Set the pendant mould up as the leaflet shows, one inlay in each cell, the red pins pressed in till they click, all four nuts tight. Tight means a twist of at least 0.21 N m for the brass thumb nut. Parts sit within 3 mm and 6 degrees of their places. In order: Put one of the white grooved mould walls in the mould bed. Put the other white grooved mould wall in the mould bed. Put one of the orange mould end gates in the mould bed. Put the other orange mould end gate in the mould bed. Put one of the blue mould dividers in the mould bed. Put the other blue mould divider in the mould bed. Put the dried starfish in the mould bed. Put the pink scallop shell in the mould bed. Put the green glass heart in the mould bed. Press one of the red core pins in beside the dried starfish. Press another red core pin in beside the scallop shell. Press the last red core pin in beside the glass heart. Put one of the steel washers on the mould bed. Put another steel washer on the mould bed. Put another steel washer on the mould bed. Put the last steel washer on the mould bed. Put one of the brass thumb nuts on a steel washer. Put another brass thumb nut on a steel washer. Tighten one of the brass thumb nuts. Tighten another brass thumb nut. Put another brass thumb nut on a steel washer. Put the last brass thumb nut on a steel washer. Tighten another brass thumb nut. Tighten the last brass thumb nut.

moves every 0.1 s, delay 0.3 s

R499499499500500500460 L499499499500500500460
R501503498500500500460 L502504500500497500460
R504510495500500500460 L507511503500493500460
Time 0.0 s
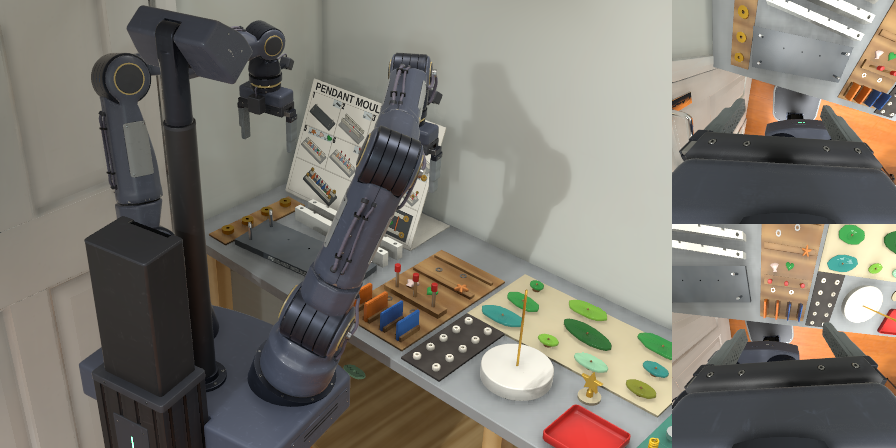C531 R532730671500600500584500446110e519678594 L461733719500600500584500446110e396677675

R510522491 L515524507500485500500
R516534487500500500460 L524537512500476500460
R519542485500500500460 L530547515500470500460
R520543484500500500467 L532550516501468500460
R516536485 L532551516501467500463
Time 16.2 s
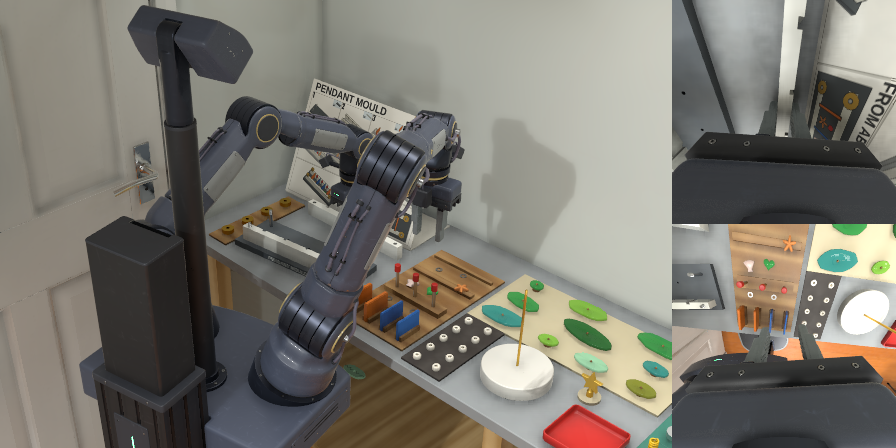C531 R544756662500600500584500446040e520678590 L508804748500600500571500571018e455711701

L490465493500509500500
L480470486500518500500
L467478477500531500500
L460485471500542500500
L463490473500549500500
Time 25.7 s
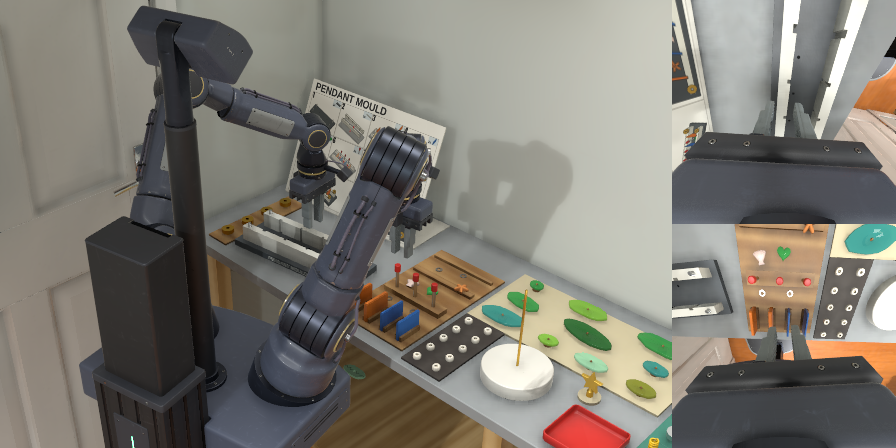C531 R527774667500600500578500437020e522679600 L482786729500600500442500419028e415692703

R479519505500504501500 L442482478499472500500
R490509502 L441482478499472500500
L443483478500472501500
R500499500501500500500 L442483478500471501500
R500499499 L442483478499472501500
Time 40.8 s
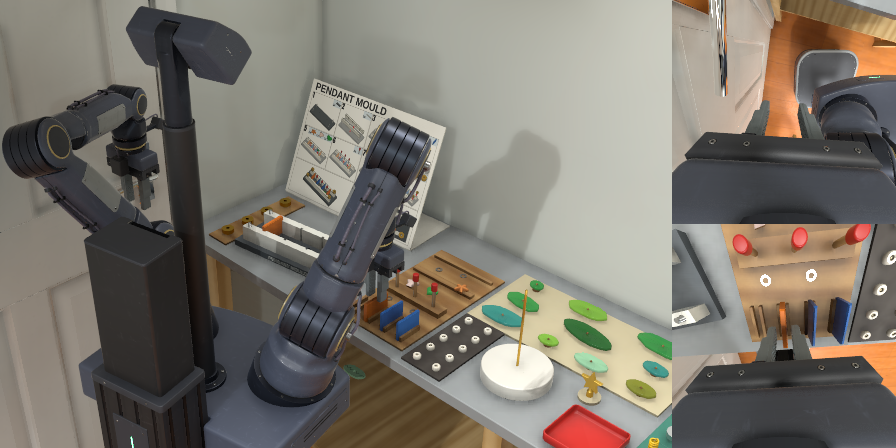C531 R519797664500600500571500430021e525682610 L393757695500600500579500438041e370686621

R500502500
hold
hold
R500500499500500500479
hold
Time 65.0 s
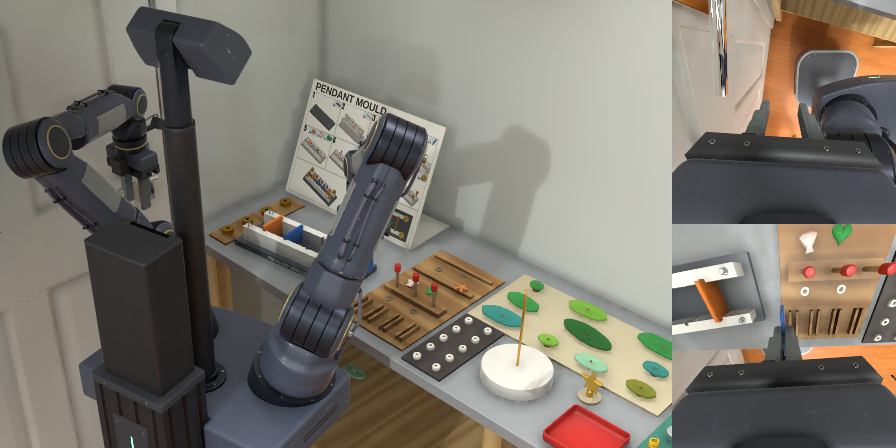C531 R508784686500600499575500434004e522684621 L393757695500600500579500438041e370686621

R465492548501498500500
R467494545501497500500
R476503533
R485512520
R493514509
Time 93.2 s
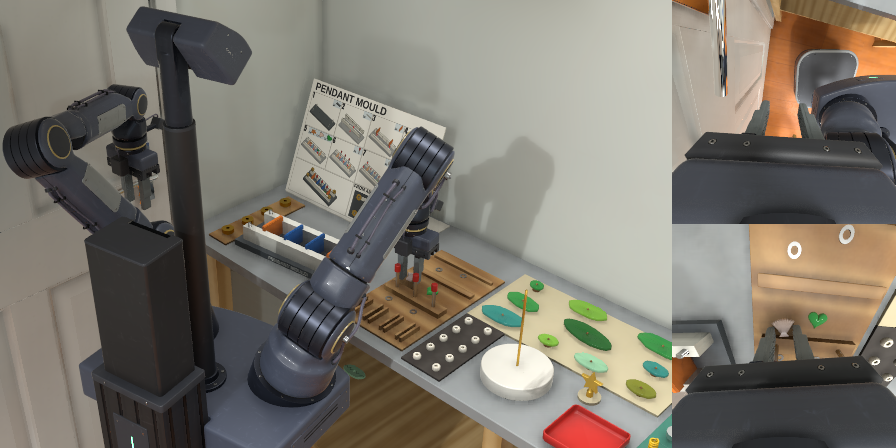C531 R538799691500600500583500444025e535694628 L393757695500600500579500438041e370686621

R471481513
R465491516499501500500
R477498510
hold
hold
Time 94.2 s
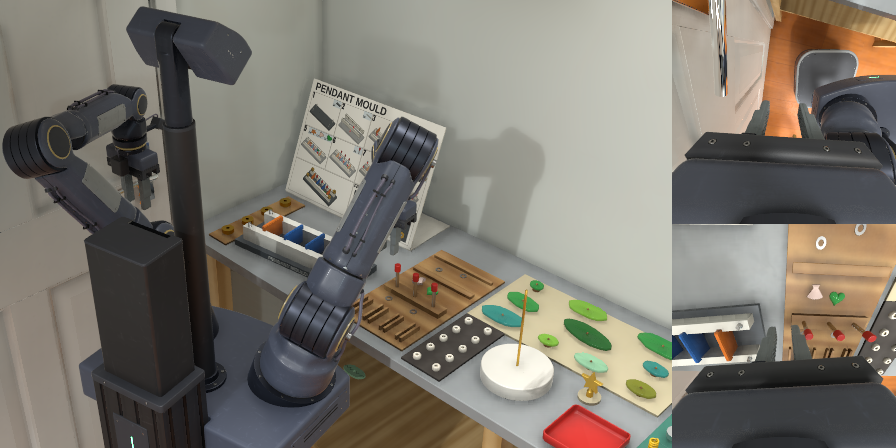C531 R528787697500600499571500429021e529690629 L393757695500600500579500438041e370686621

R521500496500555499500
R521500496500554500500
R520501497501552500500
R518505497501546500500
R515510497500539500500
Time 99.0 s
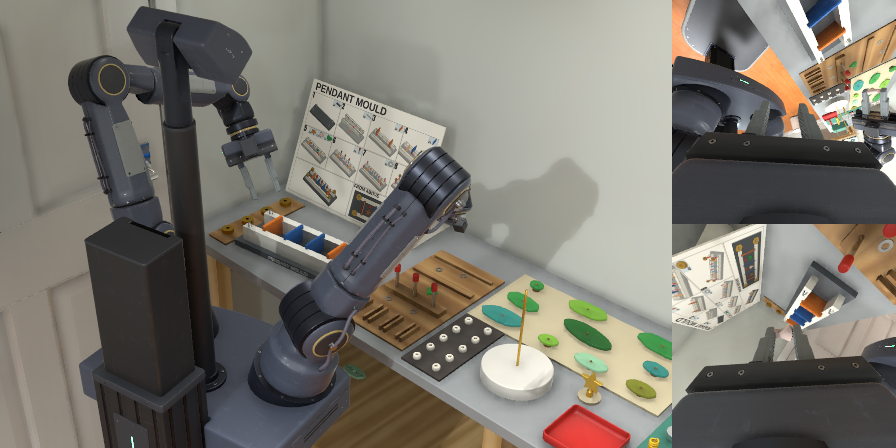C531 R522759698444543571471570435026e540690593 L470753700542572445590476537041e388681683

R488472498526497503500 L552491503460485501500
R493481498517499502500 L551490504459488502500
R496490499509500502500 L549491504460491503500
L544491504463494503500
L533493503472497502500
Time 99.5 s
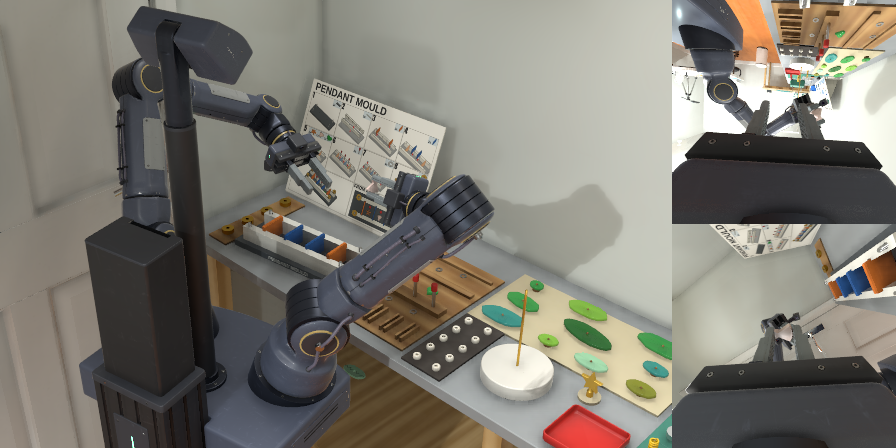C531 R516745697439506579469590469026e548697586 L495749701558529424576512563041e403695708

L522495502481499501500
L510497501491499500500
hold
hold
L498500500500500500500
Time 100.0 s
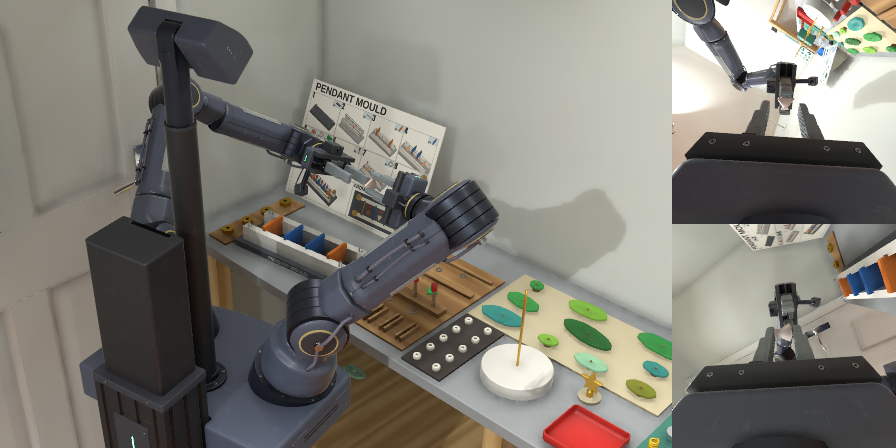C531 R516744697439503579468591472026e549698586 L511746703561497421572542555041e414709719

hold
L499499499
L502499496
L504499493
L507499489
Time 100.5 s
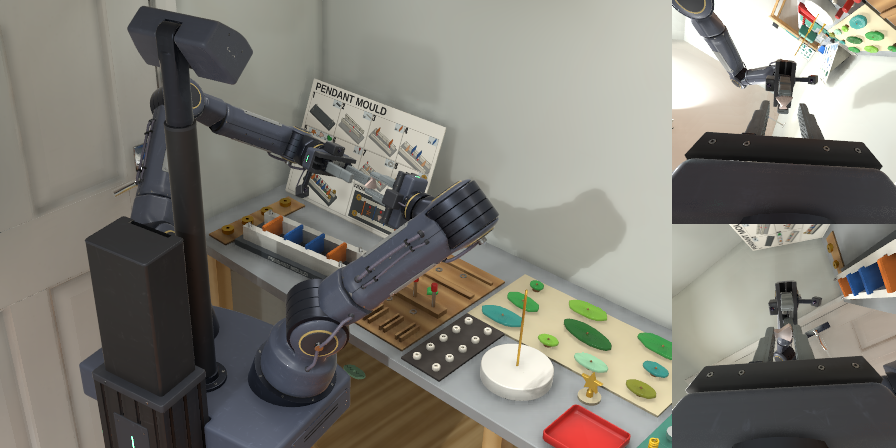C531 R516744697439503579468591472026e549698586 L511746703562496421572543555041e414709719

L508499487
L509499487
L507498489
L506498491
L505499492
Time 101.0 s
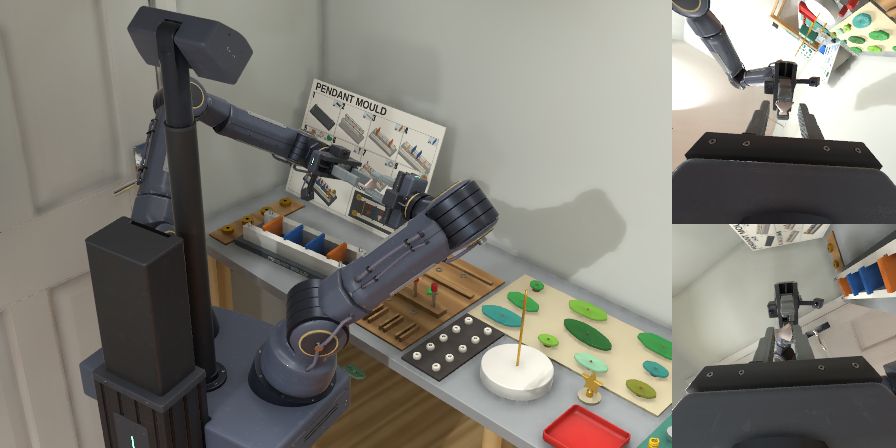C531 R516744697439503579468591472026e549698586 L514746698562496421572543555041e416708718

hold
L500499498
hold
L499499499500500500482
hold
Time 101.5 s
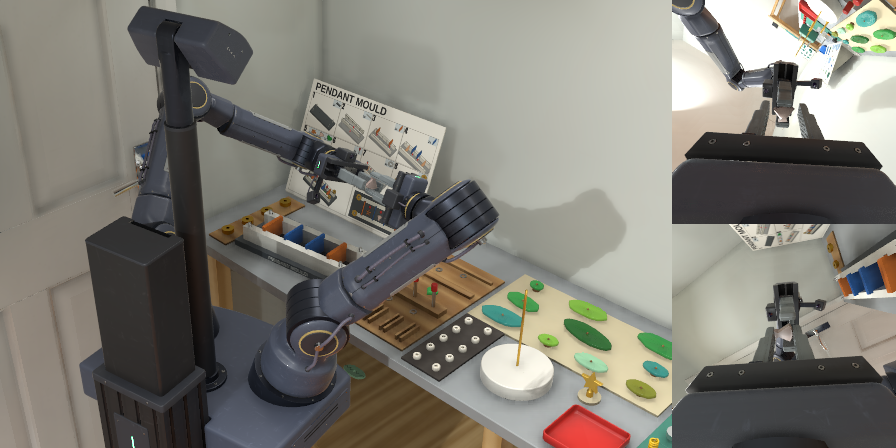C531 R516744697439503579468591472026e549698586 L517746695562496421572543555041e417708718

hold
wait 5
L498500499500500500504
R499499499500500500510
R500499499500500500507
hold
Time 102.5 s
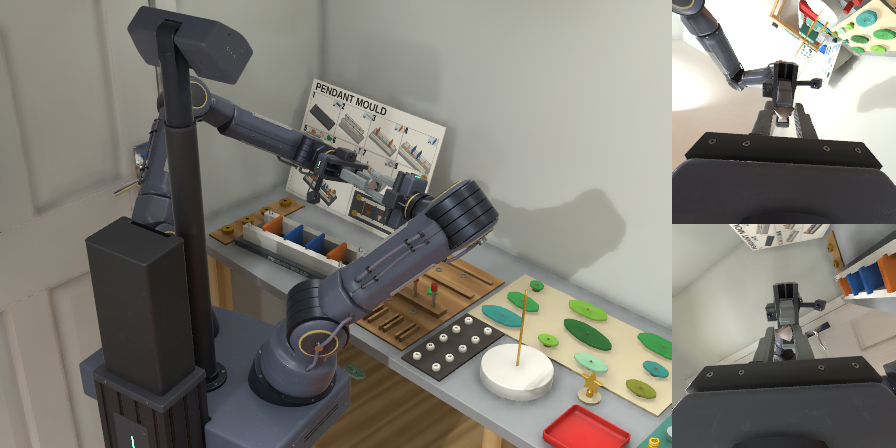C531 R516744697439503579468591472026e549698586 L517746695562496421572543555030e417708718

R500499500
hold
L499499500
R499499498
R501499495
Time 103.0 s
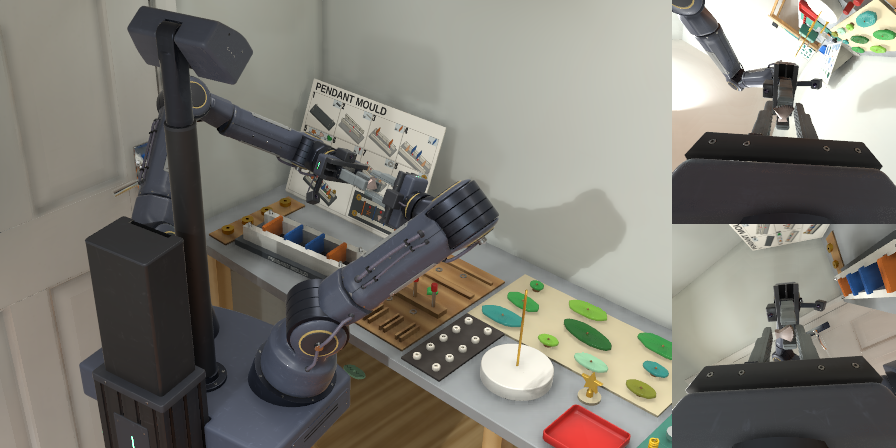C531 R516744697439503579468590471036e549698586 L517746695562496421572543555030e417708718

R505500491
R511500484499500498500
R517502477497499494500
R521510469491498483500 L500500499502500500500
R524519465485497472500 L501503499505500499500
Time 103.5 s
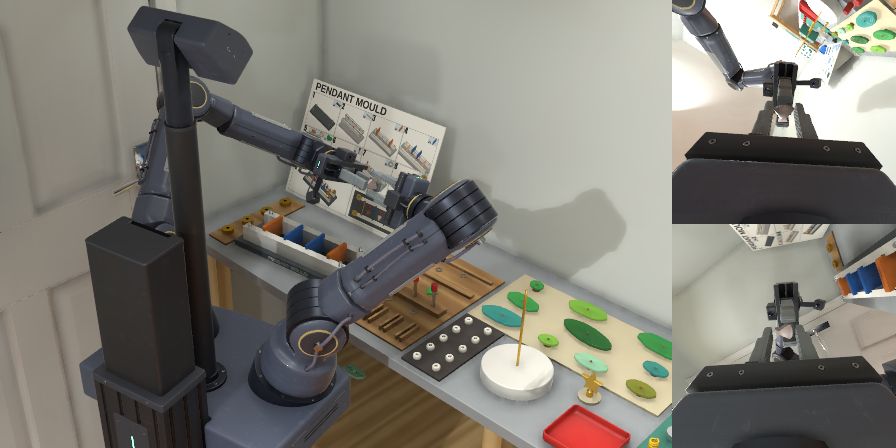C531 R518745695439504579468590471033e547696584 L517746695562496421572543555030e417708718

R527523461481495465500 L503509499512500498500
R528524460479492464500 L507517499519501496500
R530524457477490464500 L512525498529503495500
R532523457476488465500 L514532498537505494500
R532522456476486466500 L515535499540508494500
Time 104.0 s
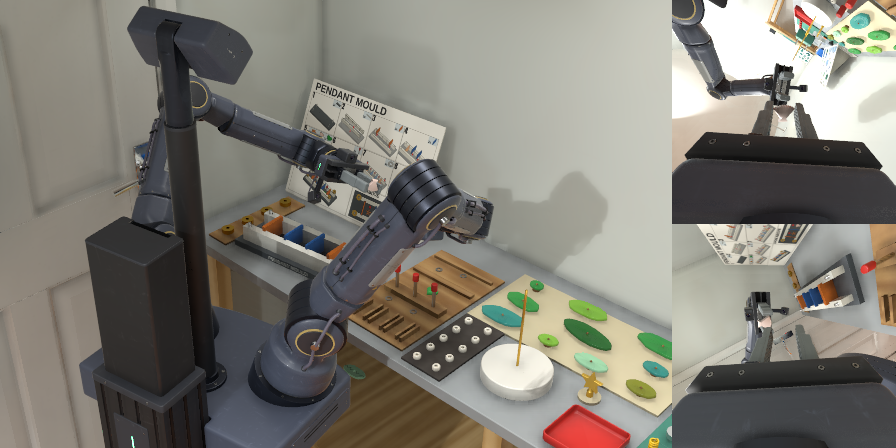C531 R531753677445546570509586450033e526683580 L518749695562505421573534559030e419707717

R532521456475485467500 L515536500541511494500
R532518457474484471500 L515535500540515495500
R530515459474484474500 L514535501540518497500
R523511469479488480500 L514535501538520499500
R514507480486492487500 L513534501536522500500
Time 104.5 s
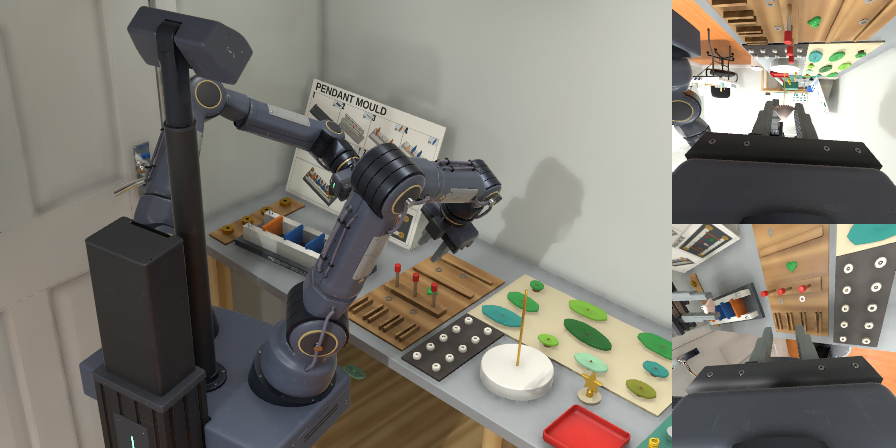C531 R548765655478593528564536432033e518679580 L526767695553550431583485553030e431703710

R507503490493496494500 L513534502535525502500
L512534503533527505500
L512533503531529507500
L512532503530530509500
L511530503526528511500
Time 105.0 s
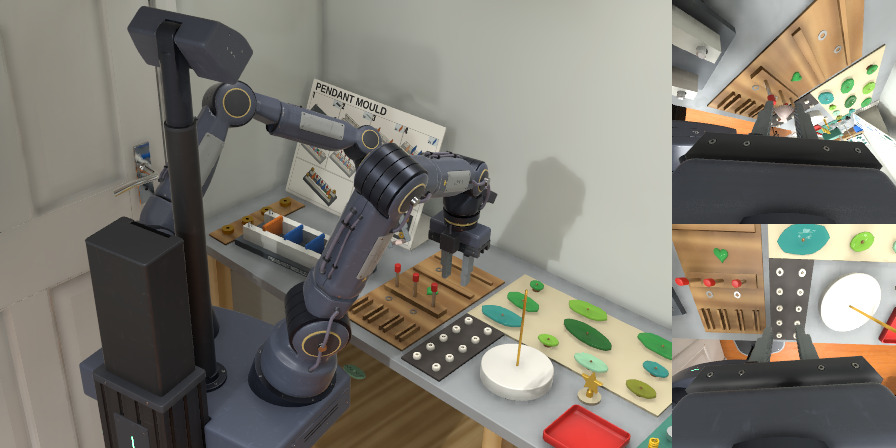C531 R557769643499600500579501438033e519680581 L534785696530587461594466497030e450703697

L509528502522525511500
L505524502513516508500
L501518501506507503500
L499512500502502501500
L498508499
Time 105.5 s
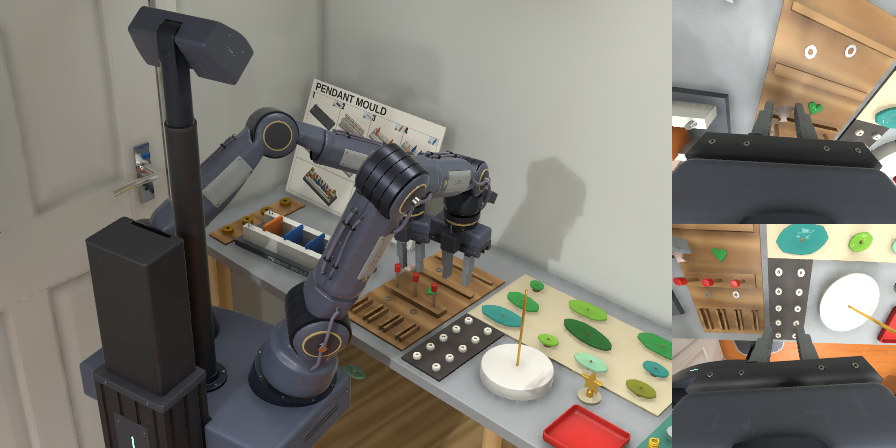C531 R557769643499600500579501438033e520680581 L540801697502600497581497441030e469713684

R499499499500500499500 L499505499
L499503500
R498499500
hold
hold
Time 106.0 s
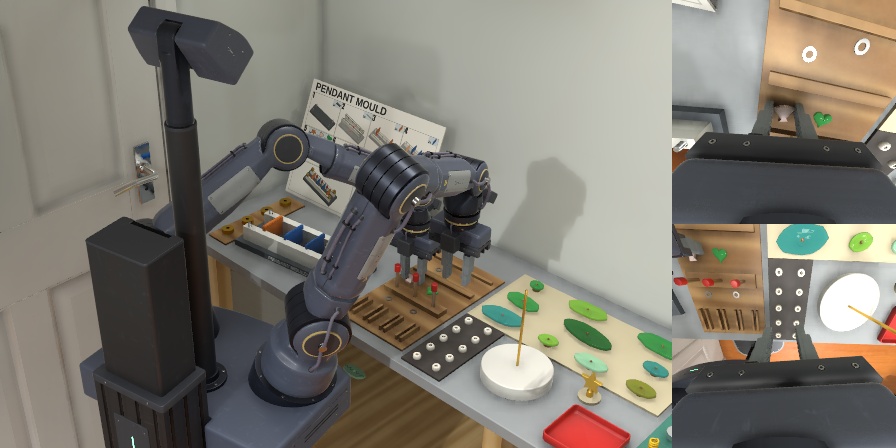C531 R557769643500600500579500438033e519679581 L541807698500600500579500438030e471715683

hold
hold
hold
R498500500
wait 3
L499499500
hold
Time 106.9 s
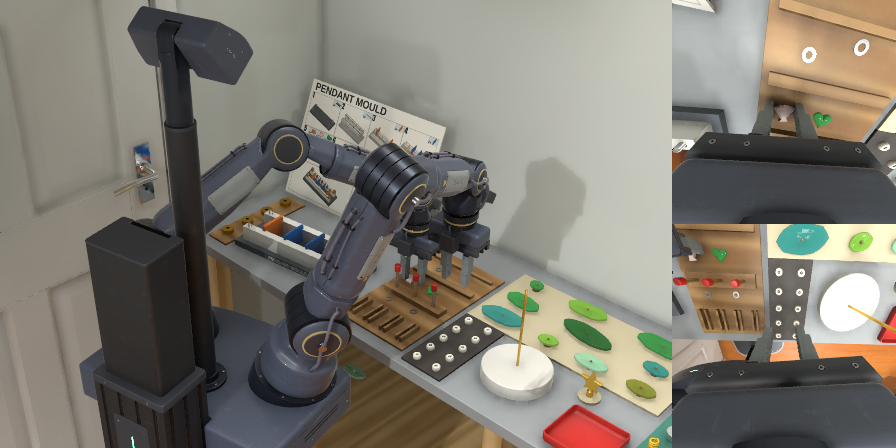C531 R557769643500600500579500438033e519680581 L541807698500600500579500438030e471716683

hold
hold
L499499499500500500510
L499499499500500500507
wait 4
L498498500
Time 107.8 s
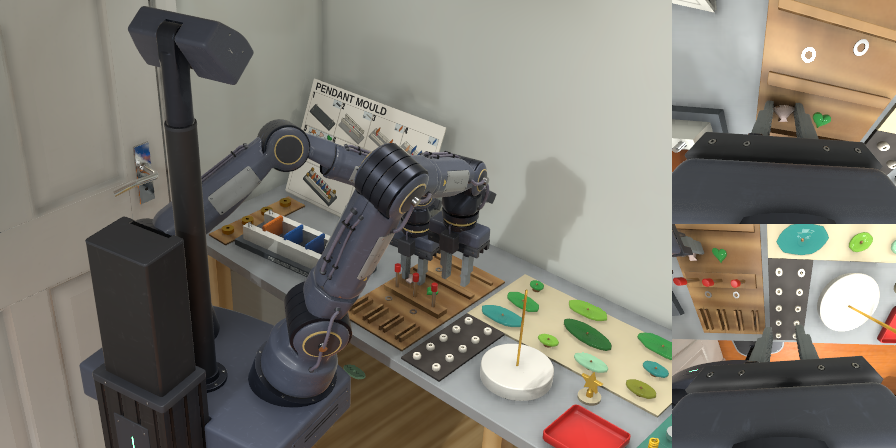C531 R557769643500600500579500438033e519679581 L541807698500600500579500439035e471716683

L498496500
L498491500
L498483499
L492476499500500500503
L478474499
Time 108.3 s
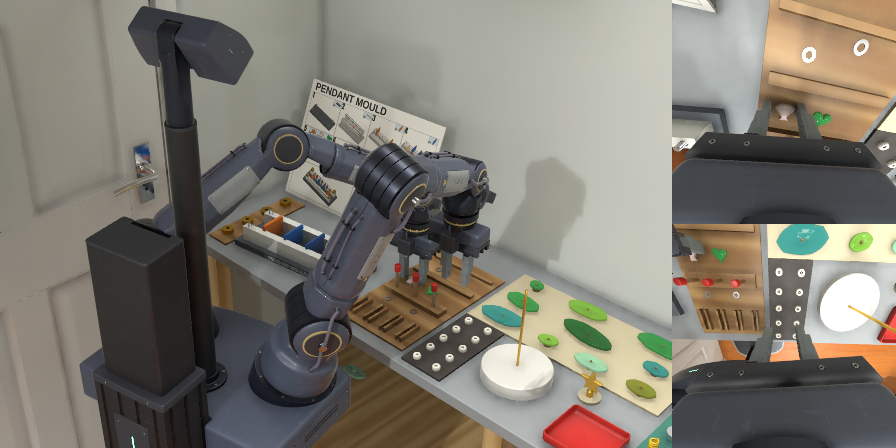C531 R557769643500600500579500438033e519679581 L541806698500600500579500439037e470715683

R498499501 L462476500
R496501505 L449478500
R494505513 L442481499
R490510525 L440482499
R486514538 L440482499
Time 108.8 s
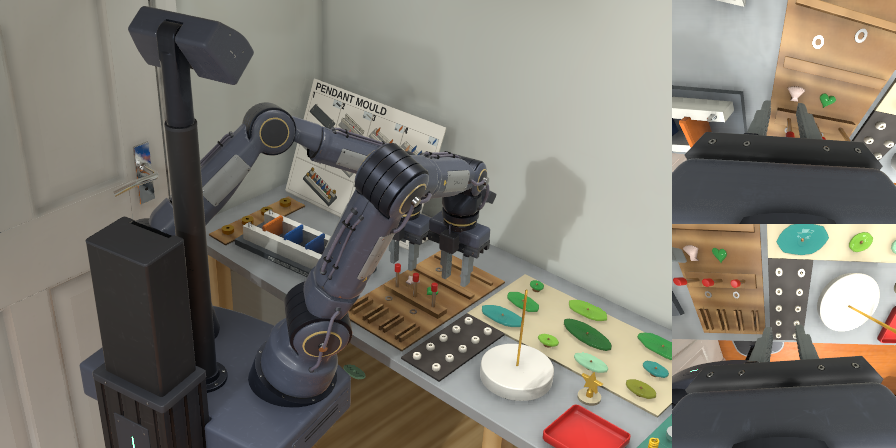C531 R556770643500600500579500438033e520680581 L530794697500600500579500439040e457700683

R482519549 L440481499
R479522555 L440482499
R478523557500500500500 L440482499
R479522556 L440482499
R480522556 L440481499
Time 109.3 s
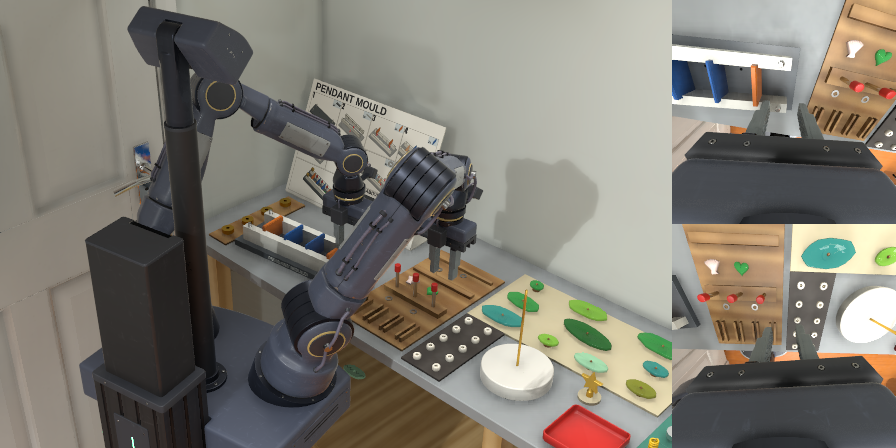C531 R550777662500600500579500438033e538688594 L498785697501600501579500439040e430683682

R481523551 L440482499
R486526538e510524541 L440482500
R491525523e508520527 L441482499
R496521510 L441481499
R499513502 L442481499
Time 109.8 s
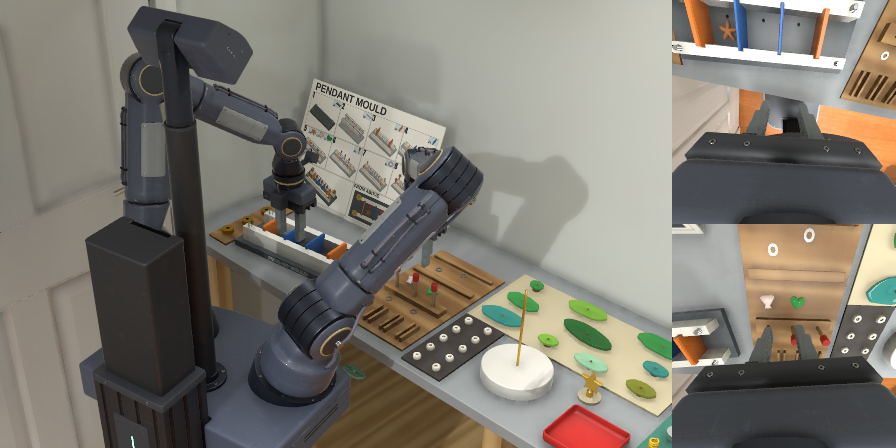C531 R539790690500600499579500438033e548702621 L467776696501600500579500439040e399676674

L441481499
R500501499 L440482499
L440482499
L441481499
L441481499
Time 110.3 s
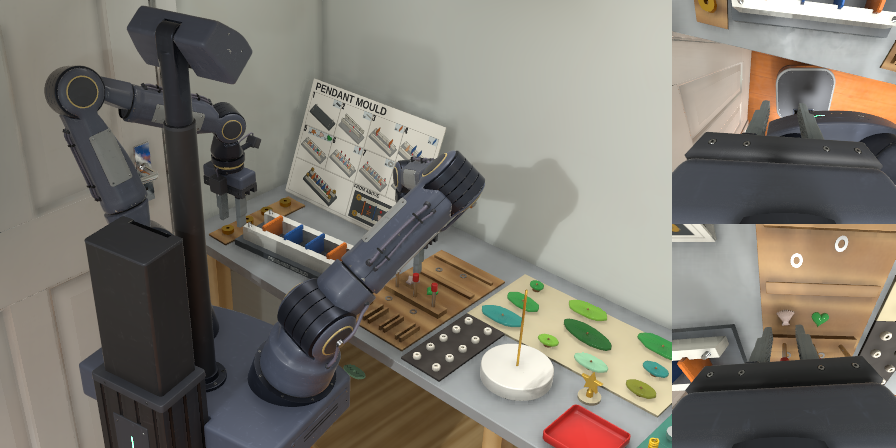C531 R538798695500600500579500438033e549705625 L436766696501600500579499439040e368682658

L441481499
L442482499
L448487499
L466498499
L483506500e495507495
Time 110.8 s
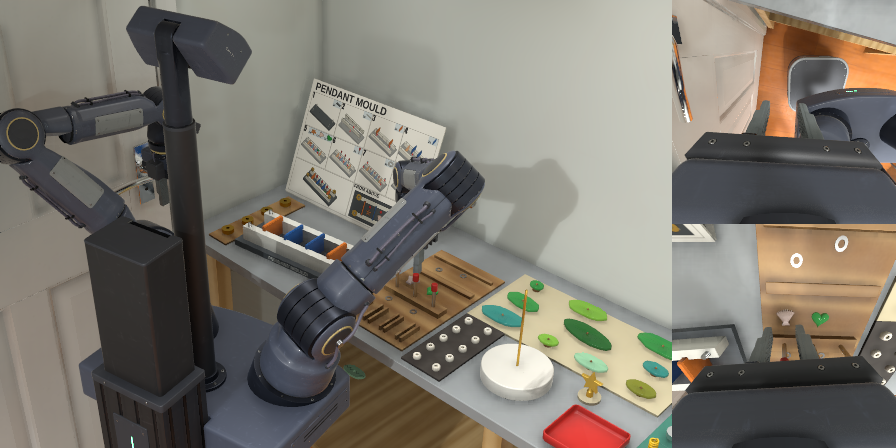C531 R538798695500600500579500438033e549705625 L405757695501600500579499438040e348696637

hold
hold
hold
L500499499500500500500
hold
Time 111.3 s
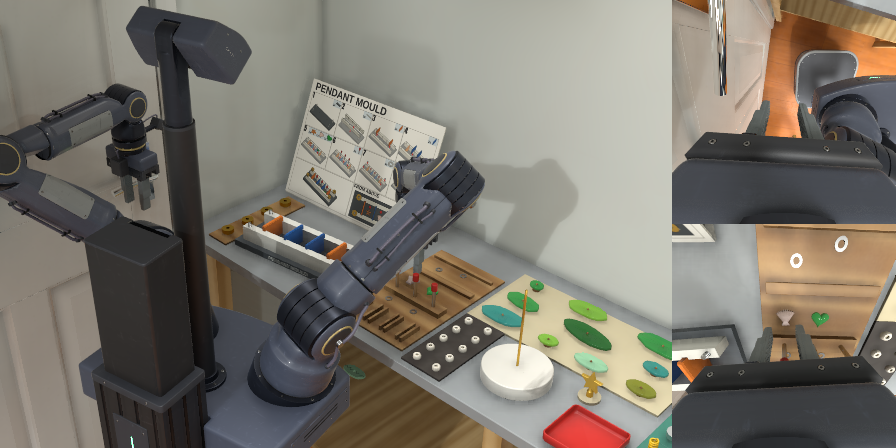C531 R538798695500600500579500438033e549705625 L393757695500600500579500438040e345700632

hold
R501499499
hold
R501499499
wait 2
R500502499
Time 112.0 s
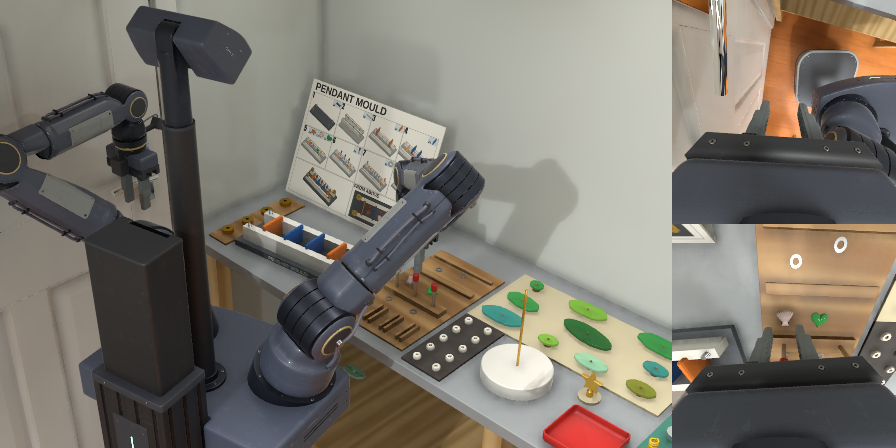C531 R538798695500600500579500438033e549705625 L393757695500600500579500438040e345700632

R500506498
R500511498500501500500
R501515498
R500516498500501500500
R500515499
R499510499
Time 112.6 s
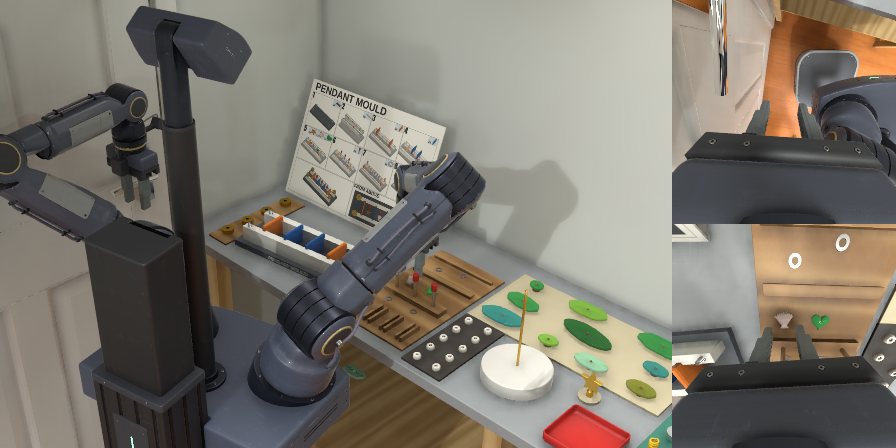C531 R539802694500600500578500438033e550707626 L393757695500600500579500438040e345700632

R500505499
R500502499
hold
R500500499500500500489
hold
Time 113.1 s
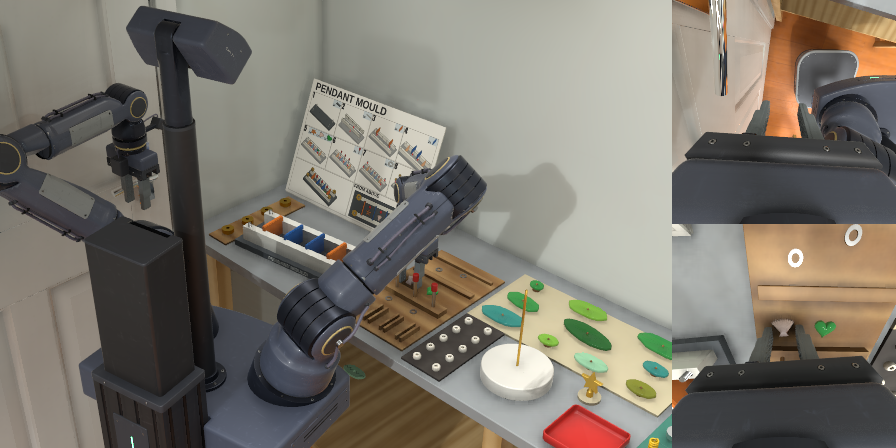C531 R539807694500600500578500437033e551709628 L393757695500600500579500438040e345700632

hold
hold
hold
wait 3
R500495500
R500488500
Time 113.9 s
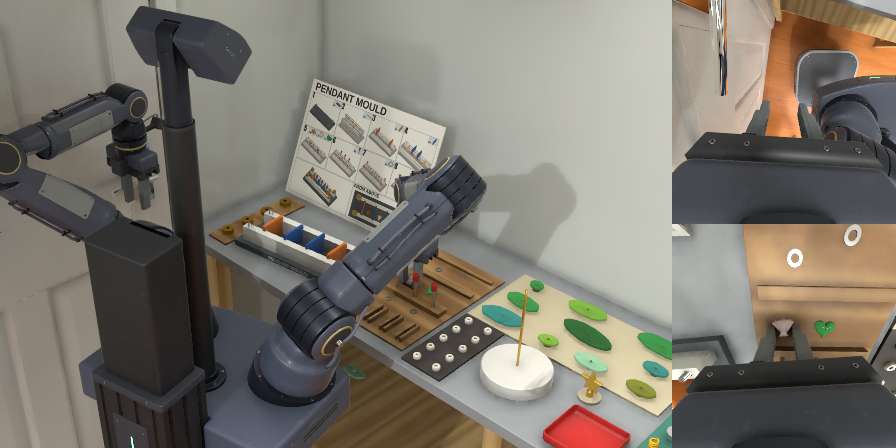C531 R539807694500600500578500437024e551709628 L393757695500600500579500438040e345700632

R499477499
R498469499
R491468503e493489494
R481472507e492492501
R466481513e489496513
R453489519499500501500
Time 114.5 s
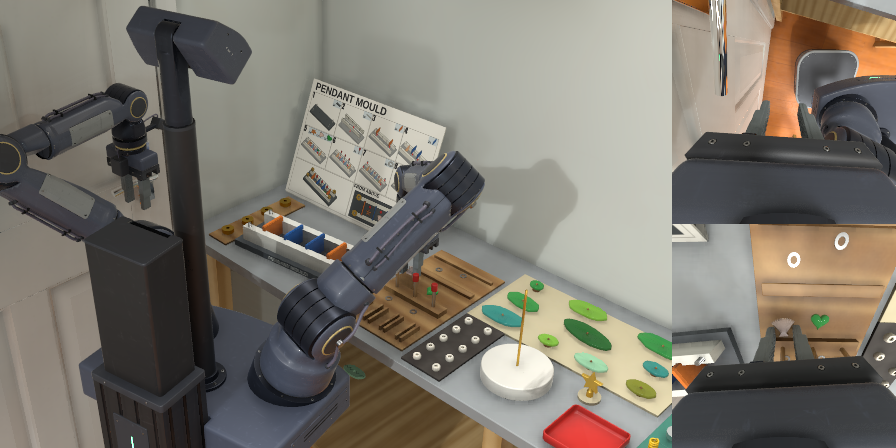C531 R538797694500600500578500437024e548704625 L393757695500600500579500438040e346700632

R444494522499499501500 L499500499
R443495523
R443495523499499501500
R442496523e475508535
R443496522e473510534
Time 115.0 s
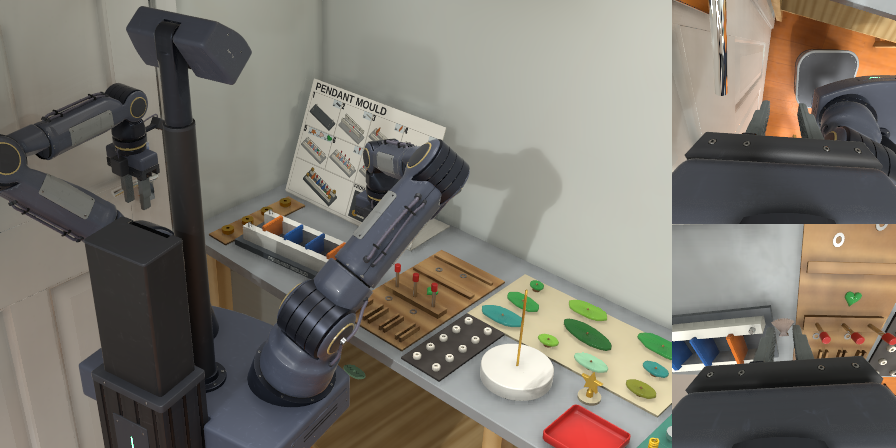C531 R516790704499600499578500438024e539703637 L392757695500600500579500438040e345700632

R444496522500499501500e470510533
R451501519e471511529
R460508515500500501500
R477517508500500501500
R490522503
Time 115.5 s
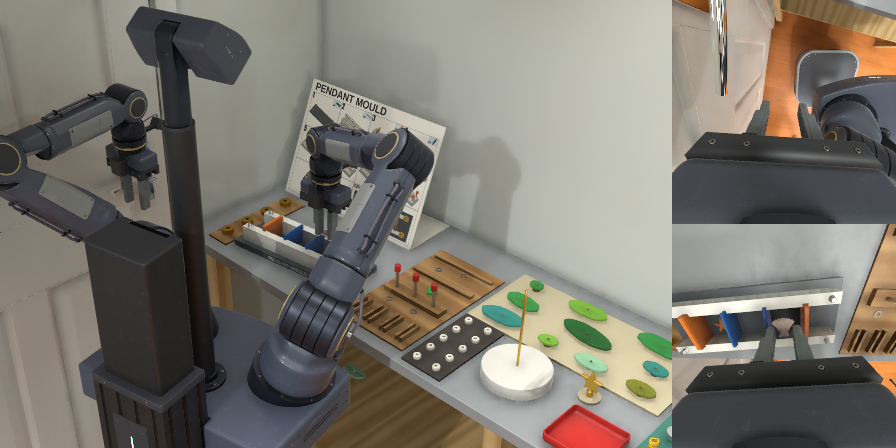C531 R486788716498600497579500439024e524708655 L392757695500600500579500438040e345700632

R498521500
R500513499
R501506499
hold
hold
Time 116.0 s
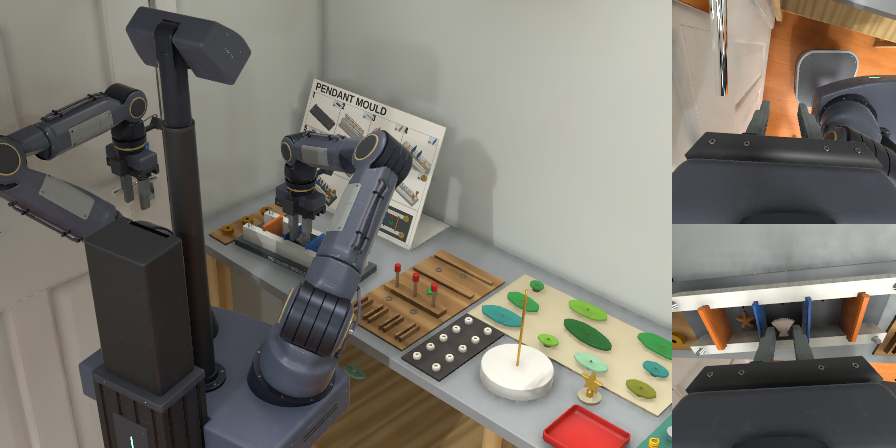C531 R477797720497600496579500439024e520713660 L392757695500600500579500438040e345700632

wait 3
R500500498
R500501499
R500502499
R500504499
R501505498
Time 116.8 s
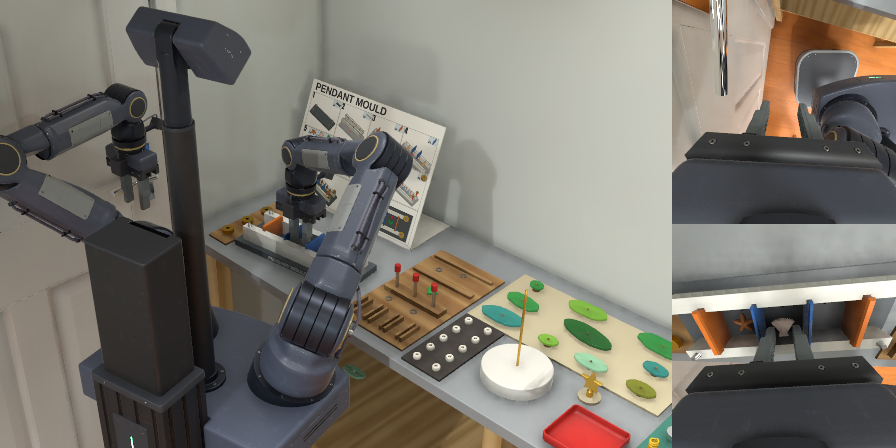C531 R477798720497600497579500439024e520713661 L392757695500600500579500438040e345700632

R501505498
R500505499
R500505499
R500505498
R500505497
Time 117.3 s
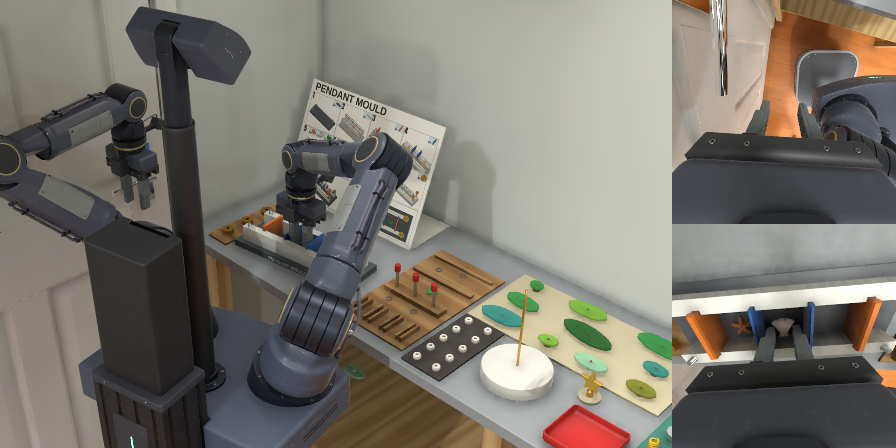C531 R477801720497600497579500439024e520714661 L392757695500600500579500438040e345700632

R499504497
R499503497
R499501498
hold
hold
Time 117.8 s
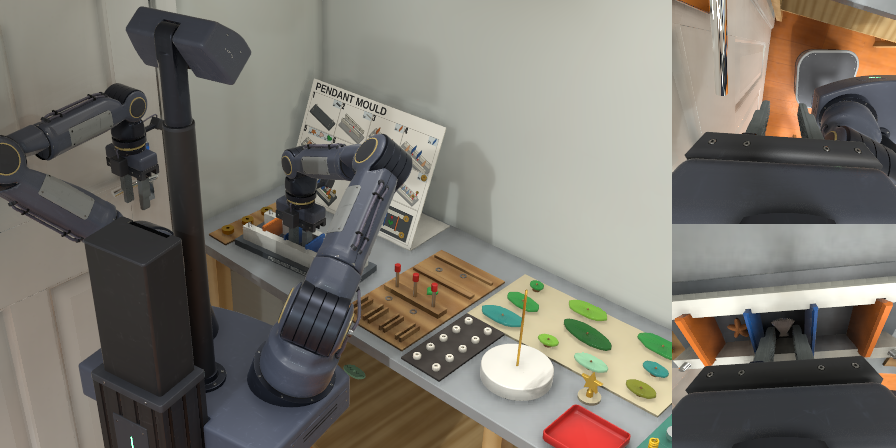C531 R477804719497600497579500439024e520715662 L392757695500600500579500438040e345700632

R500500499500500500504
hold
hold
hold
hold
hold
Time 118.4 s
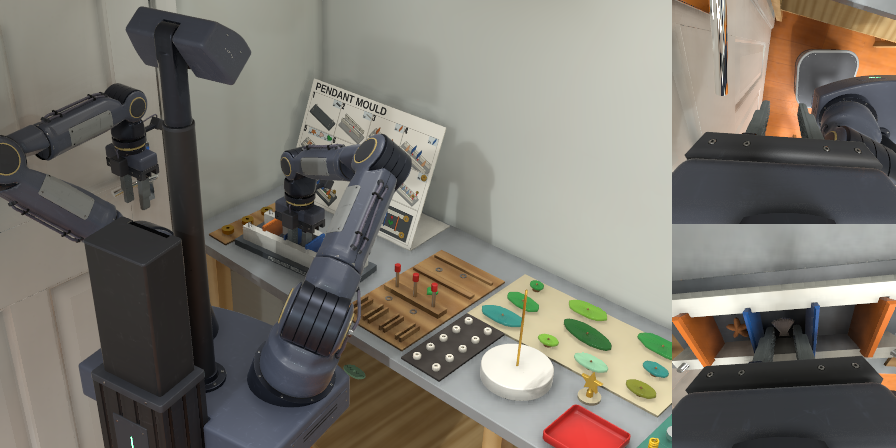C531 R476804719497600497579500439028e520715662 L392757695500600500579500438040e345700632

R501497498
R501494499
R500486499
R500478499e502494496
R500470499
R503467498
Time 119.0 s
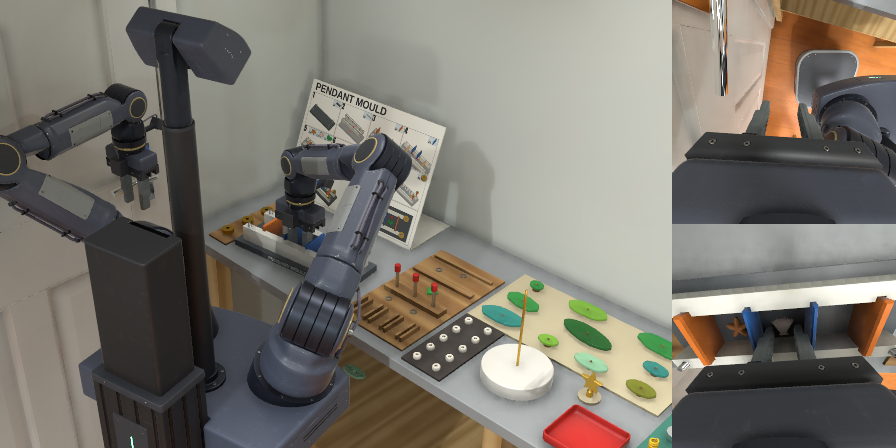C531 R477803719497600496579500439028e520714661 L392757695500600500579500438040e345700632

R509470495500498500500
R519477490500496500505
R533489484500494500500
R545498479501492500500e530492473
R551504476501491499500e534495470
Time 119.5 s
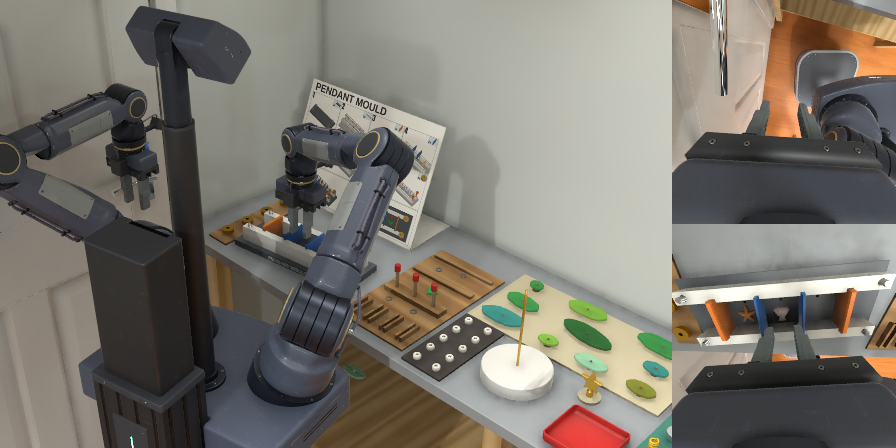C531 R479788718497600497580500440028e523708655 L392757695500600500579500438040e345700632

R554506474501491499500
R554507474501490500500
R554507475501490500500
R553506475500490499500e524500467
R554506475500491499500
